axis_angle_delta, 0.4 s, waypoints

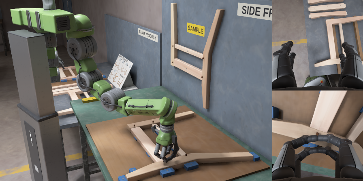R 168 -683 882, 0 0 -100, 100 3 0, 0, tips 18 -5 128, 18 6 129, -18 5 129, -18 -5 130. L 328 691 1001, 22 43 -88, 89 -46 0, 126, tips 18 74 147, 18 -74 147, -18 -74 147, -18 74 147. Base. Camera -664 -1455 1646, 61 71 -36, 75 -66 -3

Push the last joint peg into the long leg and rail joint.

right position: -0.1 0.1 -3.0; rotation: 0.86 0.50 -0.04 0.3; thumb: 0.0 2.0 -1.5; index: 0.0 -2.9 -2.5; middle: 0.0 -2.8 -2.7; ring: 0.0 2.9 -2.7
left position: 0.0 -0.2 0.2; rotation: 0.97 0.25 0.00 0.2
base: 0.0 0.0 0.0
